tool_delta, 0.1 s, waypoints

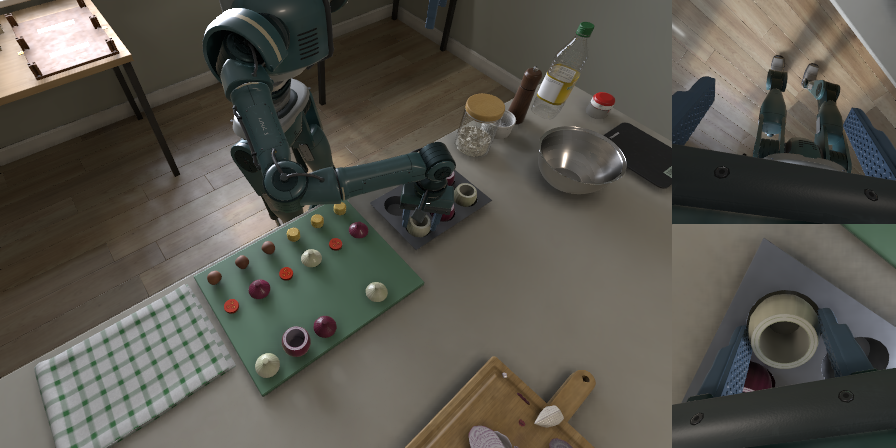R 198 798 589, 0 100 0, -99 0 17, 56. L 251 518 1042, 0 100 0, -39 0 -92, 110. Base. Camera 1748, 0 81 59, 100 0 0

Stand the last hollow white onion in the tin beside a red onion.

R500500500500500500509 L501501500 B500500501
